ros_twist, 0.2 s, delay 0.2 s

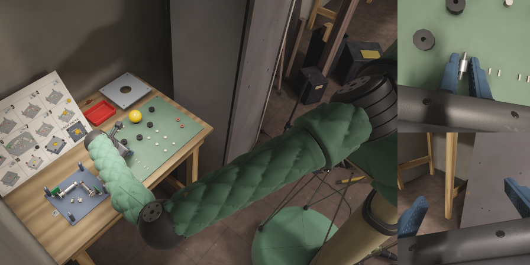R 243 -120 693, 80 58 -14, 59 -73 34, 110. L 720 539 887, 5 -54 -84, -100 -9 0, 15. Base. Camera -17 894 1983, 44 -45 -78, -69 -72 3

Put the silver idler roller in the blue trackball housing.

right_twist: {linear: {x: 0.000, y: 0.000, z: 0.000}, angular: {x: 0.00, y: 0.00, z: 0.00}}
right_gripper: {position: 0.110}
left_twist: {linear: {x: -0.019, y: 0.110, z: 0.139}, angular: {x: 0.13, y: -0.04, z: -0.32}}
left_gripper: {position: 0.012}
cmd_vel: {linear: {x: 0.000, y: 0.000}, angular: {z: 0.00}}
